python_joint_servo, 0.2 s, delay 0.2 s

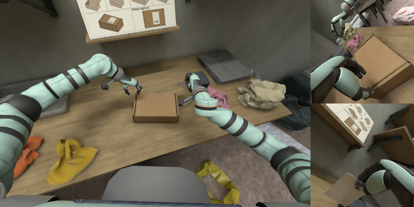R joints 29 39 -42 114 -5 -66 96, 548 -146 995, 67 13 -73, 74 -6 67, 0, tips 13 36 103, 18 45 105, 3 47 104. L joints 57 46 -53 82 114 -72 -26, 514 126 941, 0 0 -100, -15 99 0, 33, tips 13 -16 104, 18 -62 105, 3 -62 105. Torso joints 315. Base. Head 1 51. Camera 99 2 1434, 58 1 -81, 2 -100 0
right.servo_j([0.503, 0.685, -0.736, 1.983, -0.084, -1.160, 1.672])
right.gripper.move(0.000)
right.move_thumb(0.013, 0.036, 0.103)
right.move_index(0.018, 0.045, 0.105)
right.move_middle(0.003, 0.047, 0.104)
left.servo_j([0.989, 0.795, -0.922, 1.436, 1.995, -1.264, -0.451])
left.gripper.move(0.033)
left.move_thumb(0.013, -0.016, 0.104)
left.move_index(0.018, -0.062, 0.105)
left.move_middle(0.003, -0.062, 0.105)
torso.move(0.315)
base.move(0.000, 0.000, 0.000)
head.move(0.023, 0.892)

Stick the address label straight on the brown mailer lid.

right.servo_j([0.462, 0.420, -0.880, 1.993, -0.362, -1.430, 1.728])
right.move_thumb(0.014, 0.040, 0.101)
right.move_index(0.017, 0.041, 0.103)
right.move_middle(0.003, 0.046, 0.103)
left.servo_j([0.989, 0.795, -0.922, 1.438, 1.994, -1.264, -0.450])
